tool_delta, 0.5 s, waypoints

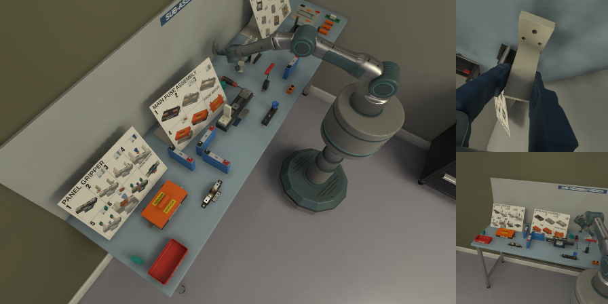R 134 1237 1315, 20 69 69, -97 6 22, 35. Base. Camera 1334, 5 88 47, 100 -6 0

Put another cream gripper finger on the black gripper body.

R507465439492546424465 B500500500
